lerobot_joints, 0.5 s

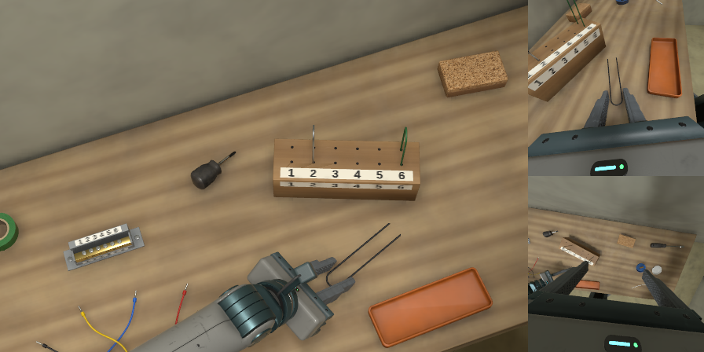R joints 102 24 -71 82 -81 115 -117, 634 -130 434, 0 0 -100, 0 -100 0, 128. L joints 56 68 -100 131 47 -24 5, 412 172 17, 25 -66 -70, -93 -36 0, 34. Torso joints 784. Camera 12 387 1381, 40 -11 -91, -32 -95 -3
{"right_j1.pos": 102.4, "right_j2.pos": 23.6, "right_j3.pos": -70.8, "right_j4.pos": 82.2, "right_j5.pos": -81.0, "right_j6.pos": 115.1, "right_j7.pos": -117.4, "right_grip.pos": 100, "left_j1.pos": 56.1, "left_j2.pos": 68.4, "left_j3.pos": -100.1, "left_j4.pos": 131.0, "left_j5.pos": 46.9, "left_j6.pos": -23.6, "left_j7.pos": 5.4, "left_grip.pos": 26, "t1.pos": 784.1}

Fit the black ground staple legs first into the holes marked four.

{"right_j1.pos": 102.4, "right_j2.pos": 23.6, "right_j3.pos": -70.8, "right_j4.pos": 82.2, "right_j5.pos": -81.0, "right_j6.pos": 115.1, "right_j7.pos": -117.4, "right_grip.pos": 100, "left_j1.pos": 56.1, "left_j2.pos": 68.2, "left_j3.pos": -100.1, "left_j4.pos": 130.9, "left_j5.pos": 46.9, "left_j6.pos": -23.8, "left_j7.pos": 5.5, "left_grip.pos": 19, "t1.pos": 784.2}
